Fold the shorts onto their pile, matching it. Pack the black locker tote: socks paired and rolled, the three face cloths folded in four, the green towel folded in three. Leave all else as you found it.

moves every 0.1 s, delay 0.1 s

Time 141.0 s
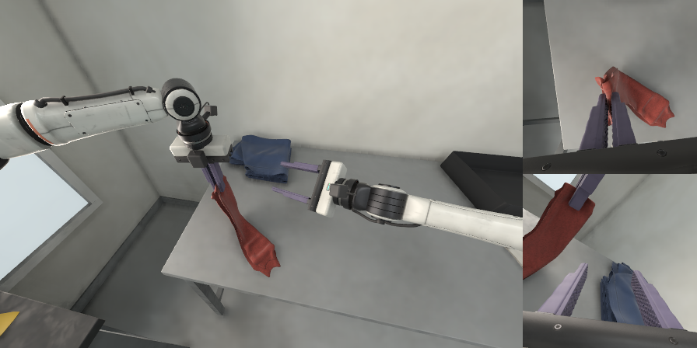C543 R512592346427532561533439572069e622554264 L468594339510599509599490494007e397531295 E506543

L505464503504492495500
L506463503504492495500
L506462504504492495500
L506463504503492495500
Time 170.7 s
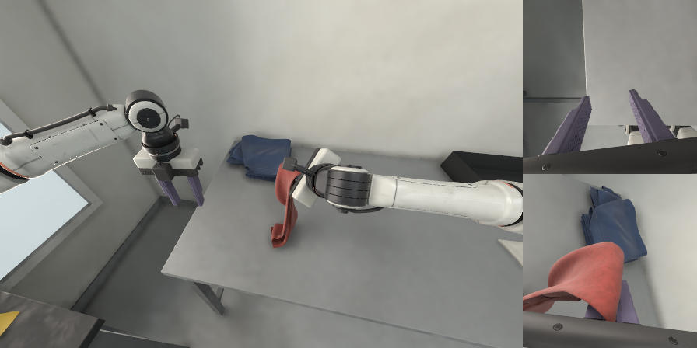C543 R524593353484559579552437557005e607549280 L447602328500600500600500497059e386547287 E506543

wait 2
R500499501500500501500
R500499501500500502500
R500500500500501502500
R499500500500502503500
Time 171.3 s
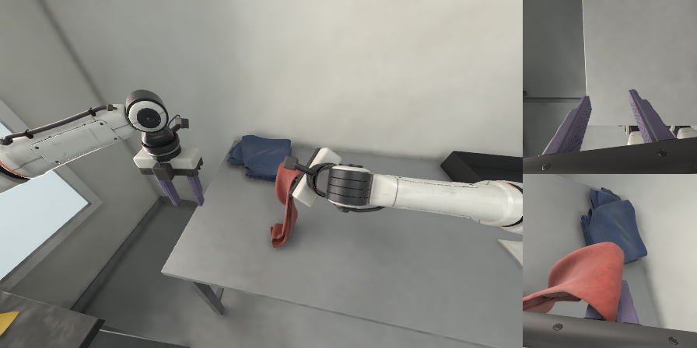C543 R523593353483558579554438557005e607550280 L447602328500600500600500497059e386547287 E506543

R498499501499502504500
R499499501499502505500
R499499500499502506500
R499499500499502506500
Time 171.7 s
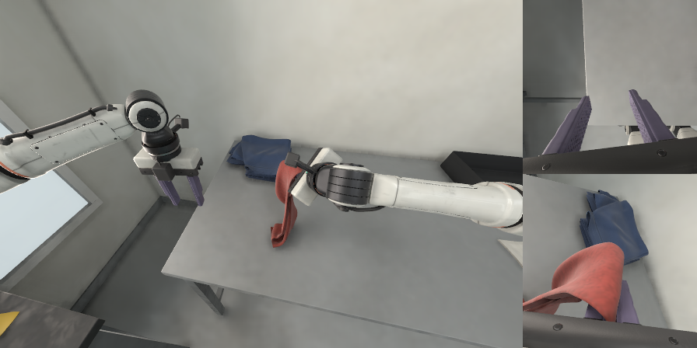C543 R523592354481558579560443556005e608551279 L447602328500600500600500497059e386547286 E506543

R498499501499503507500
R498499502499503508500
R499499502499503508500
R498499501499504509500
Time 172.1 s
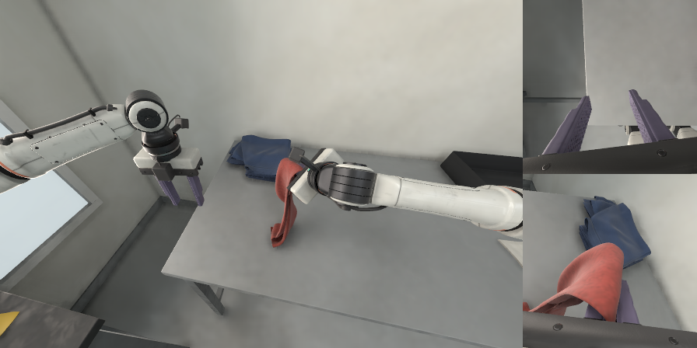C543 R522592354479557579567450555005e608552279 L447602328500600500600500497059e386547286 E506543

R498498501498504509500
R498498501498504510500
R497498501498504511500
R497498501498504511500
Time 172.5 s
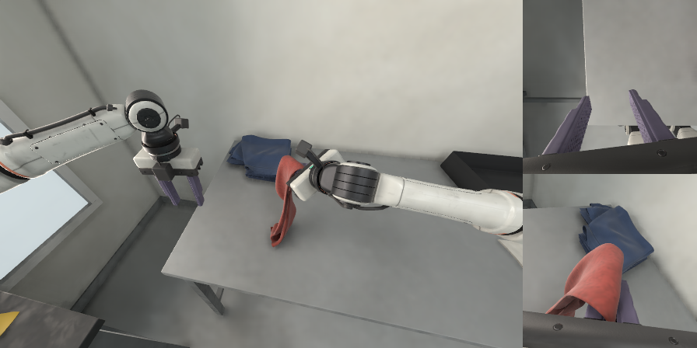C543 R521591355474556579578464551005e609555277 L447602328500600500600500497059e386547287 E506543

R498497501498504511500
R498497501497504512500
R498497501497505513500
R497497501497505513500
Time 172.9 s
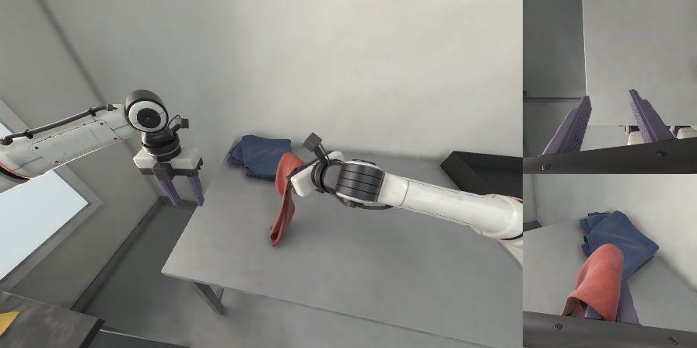C543 R520590355470554578587481546005e610558275 L447602328500600500600500497059e386547287 E506543

R497497501497505513500
R498497501496505513500
R497496502496505514500
R497496501496505514500
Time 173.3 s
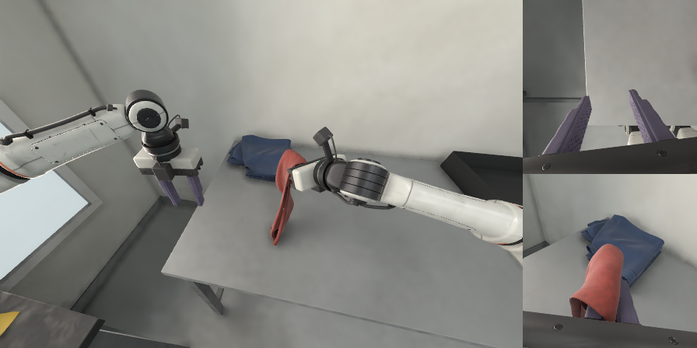C543 R519588356465552578592502540005e611561273 L447602328500600500600500497059e386547287 E506543

R498496501496505514500
R498496501496505514500
R498496501496505515500
R498495501495505515500
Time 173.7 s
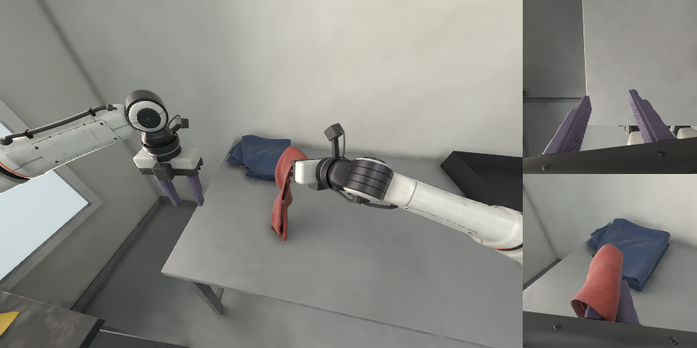C543 R518587356460549577592525532005e612565271 L447602328500600500600500497059e386547286 E506543

R498494501495504515500
R498495501495504515500
R498495500494505515500
R498494500494505515500
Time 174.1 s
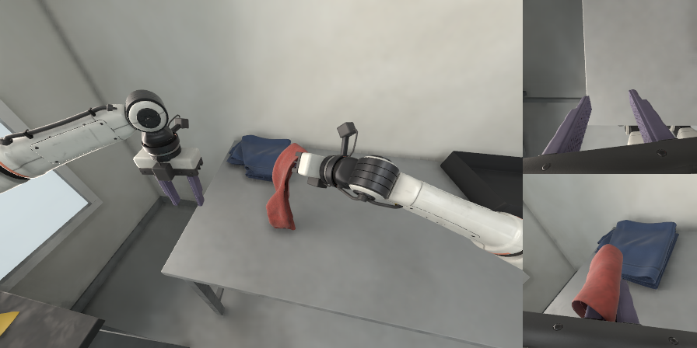C543 R517585356455546576586545524005e612567269 L447602328500600500600500497059e386547287 E506543

R497493500494504516500
R498494500494504516500
R499494500494504515500
R499494500493504515500
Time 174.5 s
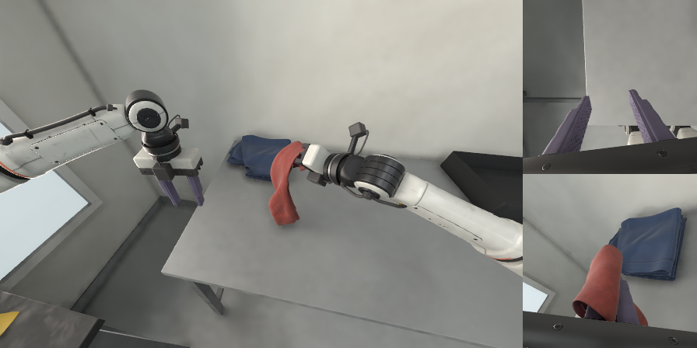C543 R516582356449542575573568512005e612571267 L447602328500600500600500497059e386547286 E506543

R499493500493504515500
R498493500493504515500
R499493500493504515500
R499493499493503515500
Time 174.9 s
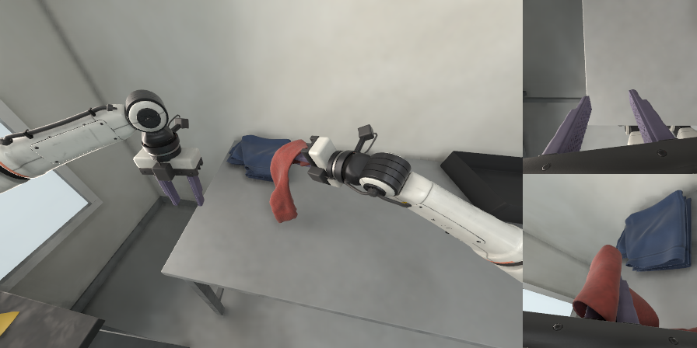C543 R516578356444538574556583499005e612573265 L447602328500600500600500497059e386547286 E506543

R499493499493503515500
R499493499493503515500
R499493499493503515500
R500493499493503514500
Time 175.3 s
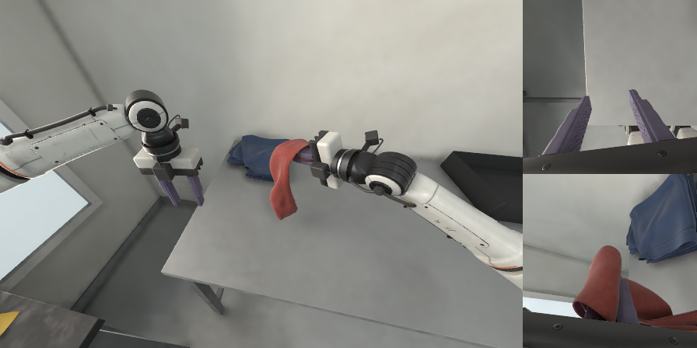C543 R515576356440534573538592489005e612575263 L447602328500600500600500497059e386547286 E506543

R500493499493502514500
R500493499492502513500
R501492499492502513500
R500493499493502513500
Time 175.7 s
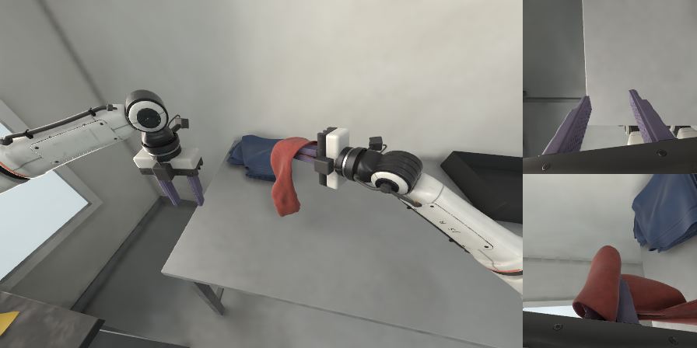C543 R515572355436529571515596475005e612578261 L447602328500600500600500497059e386547286 E506543

R500493499493502513500
R500493499493501512500
R500493498493501512500
R501493498493501512500
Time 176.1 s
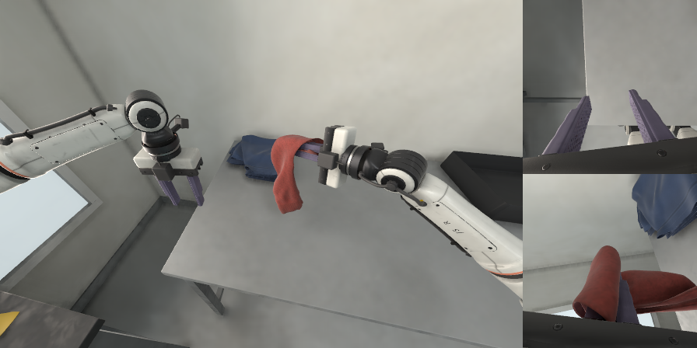C543 R516569355432524570496593464005e612580260 L447602328500600500600500497059e386547286 E506543

R501493498493501511500
R501494499493501511500
R501493499494500511500
R501494498494500510500
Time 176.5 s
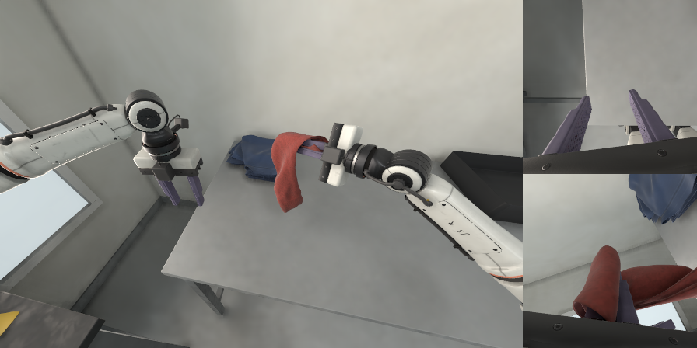C543 R516566354429520568481587455005e612581258 L447602328500600500600500497059e386547286 E506543

R501494498494501509500
R500494498494501509500
R500495498494500508500
R501495499495500507500
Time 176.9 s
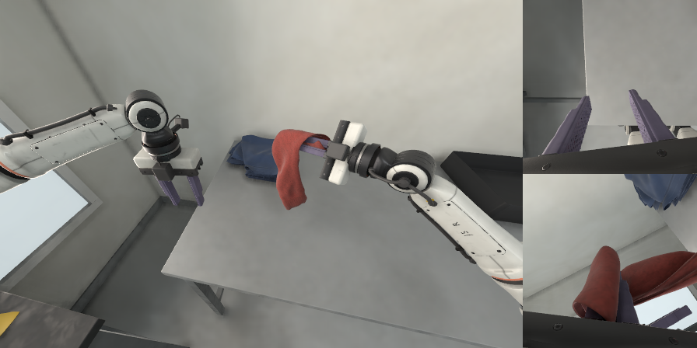C543 R516564353428517567470580448005e612582257 L447602328500600500600500497059e386547287 E506543

R502495499495500507500
R501496498495500507500
R501496499496500506500
R501496499496500506500
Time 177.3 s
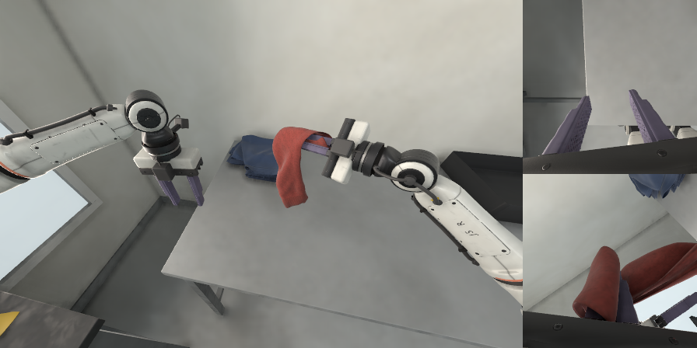C543 R517561353426514566462572442005e612583257 L447602328500600500600500497059e386547287 E506543

R501497499496500505500
R500498499497500504500
R500498499498500504500
R501498499498500503500
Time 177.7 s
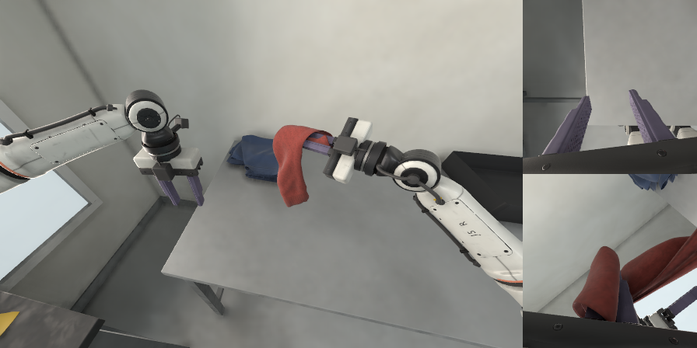C543 R517560352425512565457566439005e612583256 L447602328500600500600500497059e386547287 E506543

R501498499498500502500
R500498500498500502500
hold
hold
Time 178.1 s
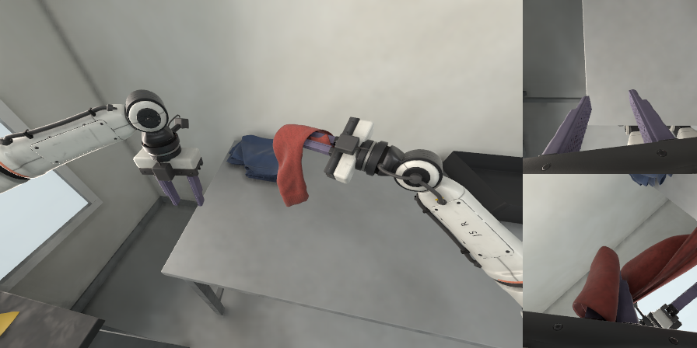C543 R517560352424511565456564437005e612583256 L447602328500600500600500497059e386547286 E506543

hold
hold
hold
hold
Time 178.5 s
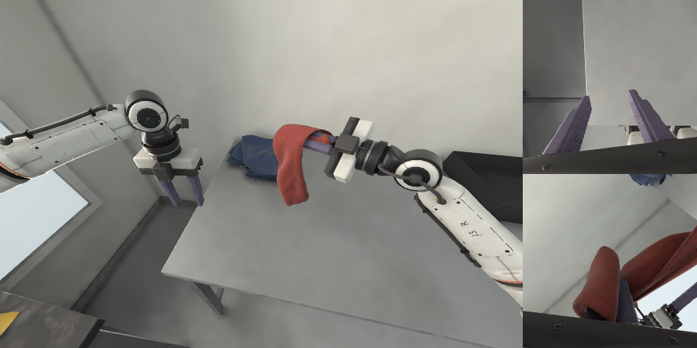C543 R517560352425511565456564437005e612583256 L447602328500600500600500497059e386547287 E506543

hold
hold
hold
hold
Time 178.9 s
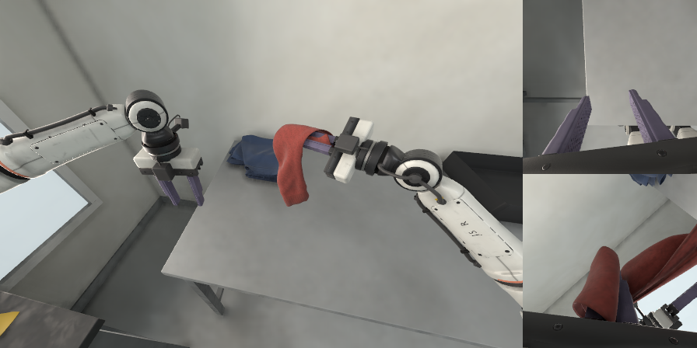C543 R517560352425511565456564437005e612583256 L447602328500600500600500497059e386547287 E506543

hold
hold
hold
hold
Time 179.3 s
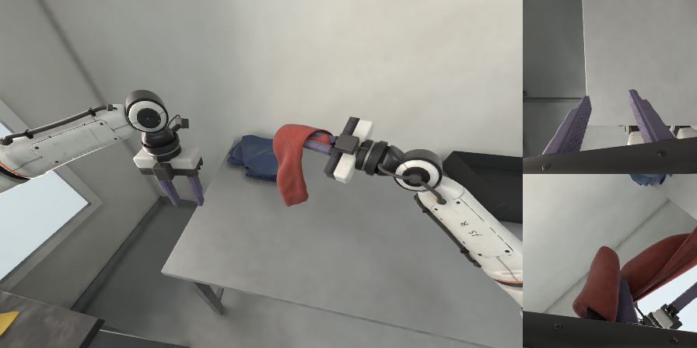C543 R517560352425511565456564437005e612583256 L447602328500600500600500497059e386547287 E506543

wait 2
R500500500499500501500
R500500500498500502500
R500500500498500502500
R500500500497500503500
R500500500496501504500
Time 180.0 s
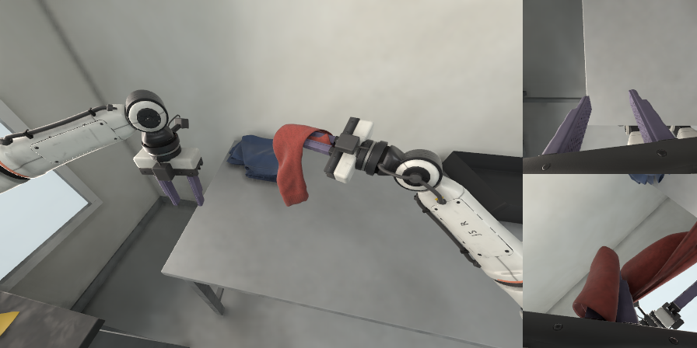C543 R517560352424511564454561435005e612584256 L447602328500600500600500497059e386547287 E506543

R500500500495501504500
R500500500495501505500
R500500500494501506500
R500500500494501506500
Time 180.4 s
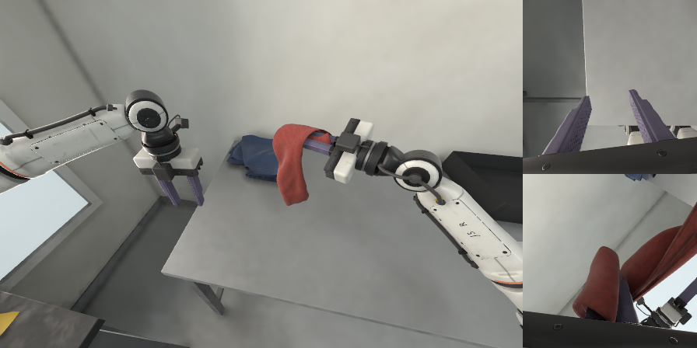C543 R517560352424511564449551431005e611585256 L447602328500600500600500497059e386547287 E506543

R500499500493501506500
R500499500492501507500
R500499500492501508500
R500500500492501508500
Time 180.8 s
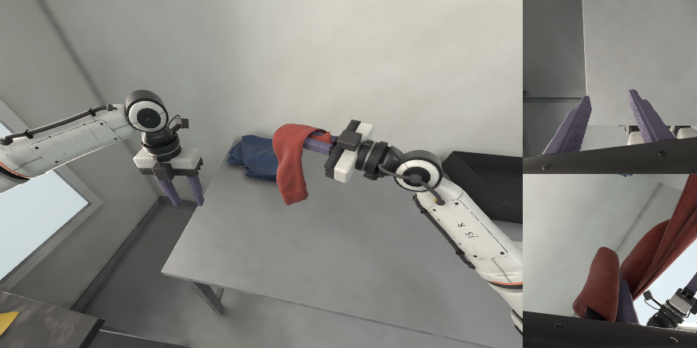C543 R517559352424510564443538427005e609586255 L447602328500600500600500497059e386547287 E506543

R500500500491501508500
R500500500490501509500
R500500500490502510500
R500499500490502510500
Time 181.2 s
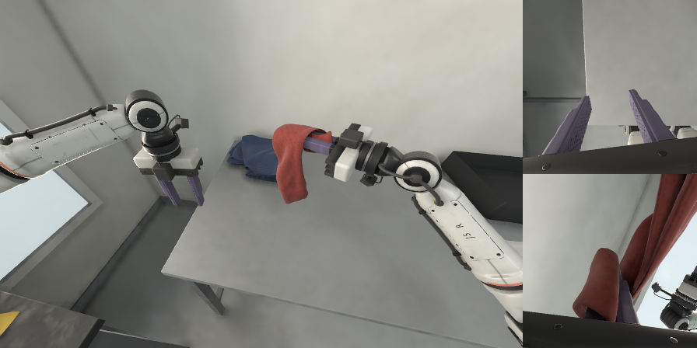C543 R517560352424509564439521424005e608587255 L447602328500600500600500497059e386547286 E506543

R500499500490501510500
R500500500489501510500
R500500500488501511500
R500499500489501511500
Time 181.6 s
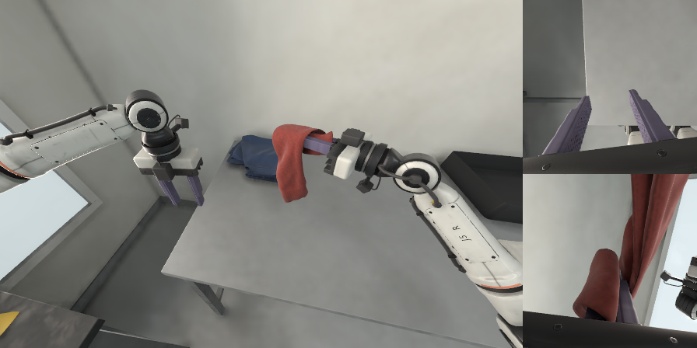C543 R517559352424508564435495424005e606590255 L447602328500600500600500497059e386547286 E506543

R500499500488502511500
R500499500488502511500
R500499500488501512500
R500500500487501512500
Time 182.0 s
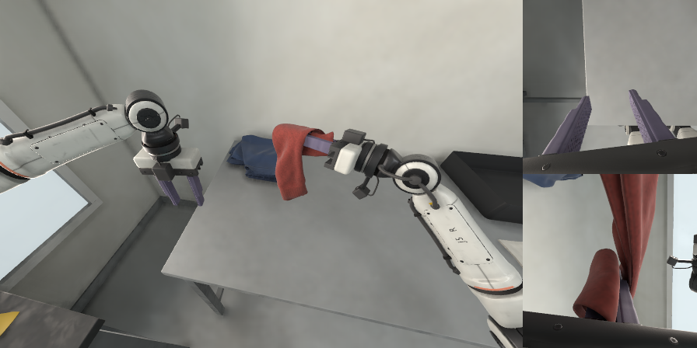C543 R517559352424506565437471428005e604593254 L447602328500600500600500497059e386547287 E506543

R500500500487501512500
R500499500487501512500
R500499500487501512500
R500499500487501512500
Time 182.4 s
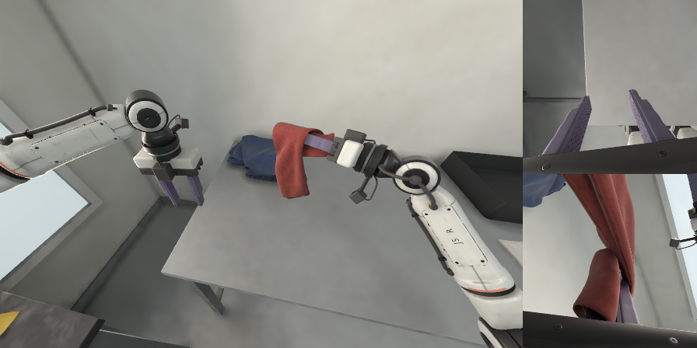C543 R517559352424506564443446438005e601595254 L447602328500600500600500497059e386547287 E506543

R500499500487501512500
R500499500487501513500
R500500500487501513500
R500500500487501512500
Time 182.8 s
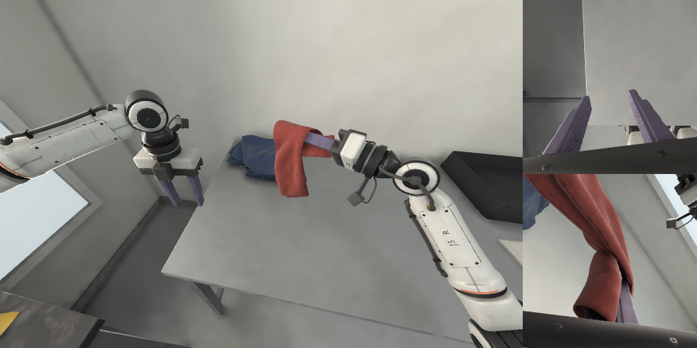C543 R517558352424504564455425452005e598597253 L447602328500600500600500497059e386547287 E506543

R500499500487501512500
R500499500487500512500
R500499500487500512500
R500499501487501512500
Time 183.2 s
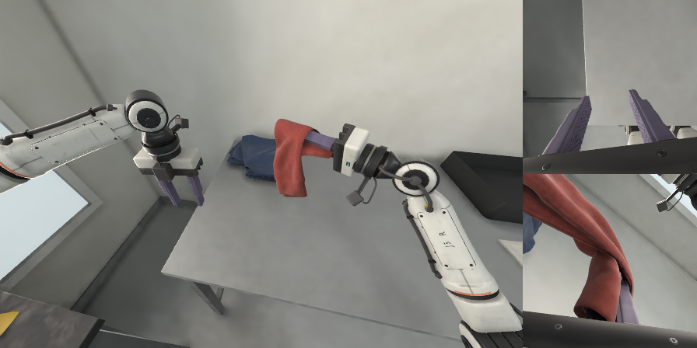C543 R517558352423503564470410469005e595599253 L447602328500600500600500497059e386547286 E506543

R500500500487501512500
R500500500487500512500
R500499500487500512500
R500499500488500512500
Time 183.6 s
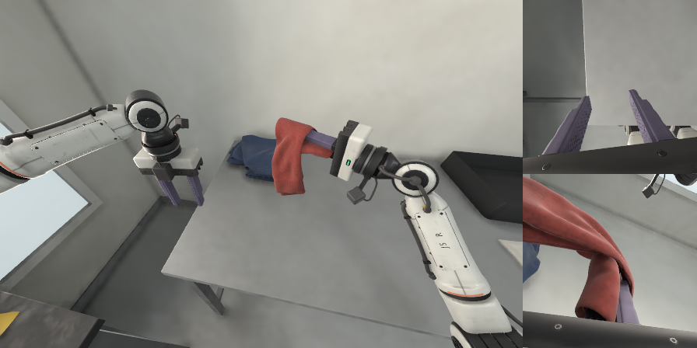C543 R517558352423502564488401488005e593601253 L447602328500600500600500497059e386547286 E506543

R500499500488500511500
R500499500488500511500
R500500500489501511500
R500500500489500511500
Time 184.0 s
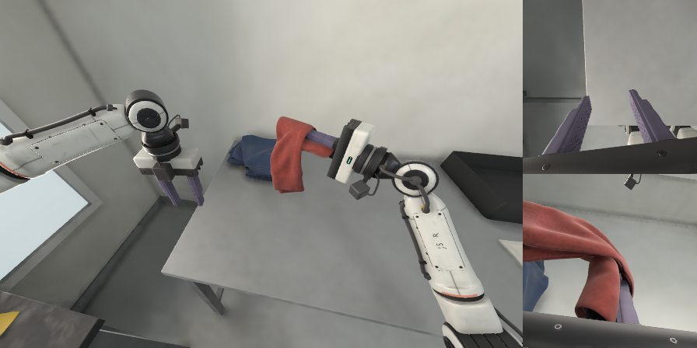C543 R517557352423500564503400504005e591602253 L447602328500600500600500497059e386547286 E506543

R500499500489500510500
R500499500489500509500
R500499500490500509500
R500500500491500509500
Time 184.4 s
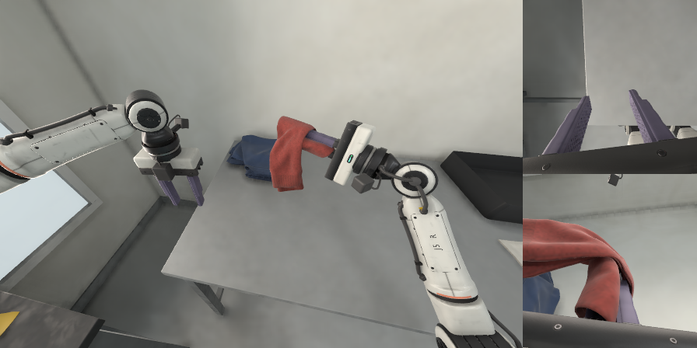C543 R517557352424499564519404522005e587603252 L447602328500600500600500497059e386547287 E506543

R499500500491500509500
R500499500491500509500
R500499500492500508500
R500500500492500507500
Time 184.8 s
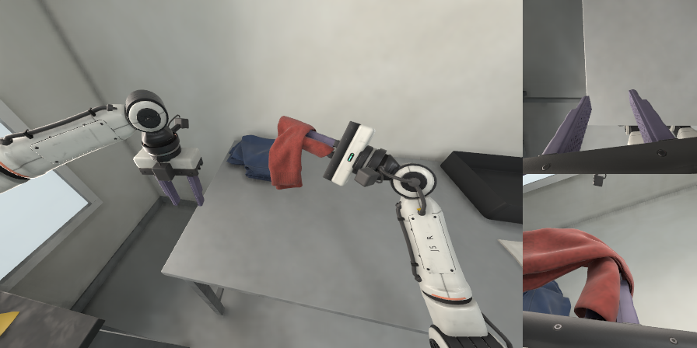C543 R517557352424498565531411534005e585605252 L447602328500600500600500497059e386547287 E506543

R500500500493500507500
R500500500494500506500
R500500500494499505500
R500500500494499505500
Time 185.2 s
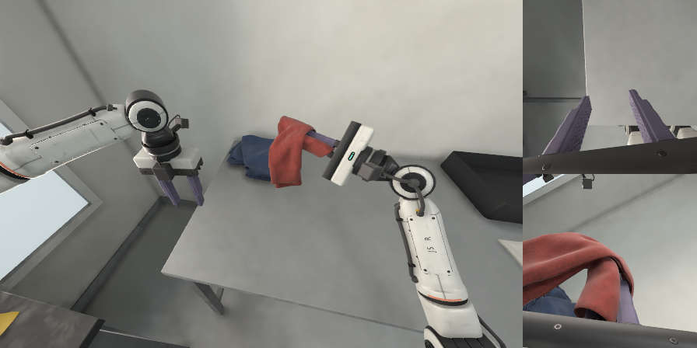C543 R517557352424497565538418542005e584605251 L447602328500600500600500497059e386547287 E506543

R500499500495500505500
R500500500496500504500
R500500500497500503500
R500500500497500502500
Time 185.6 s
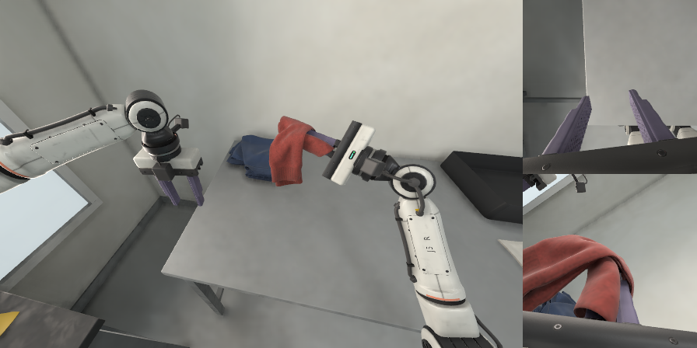C543 R517557352423497564544424548005e583606251 L447602328500600500600500497059e386547287 E506543

R500499500498500502500
hold
hold
hold
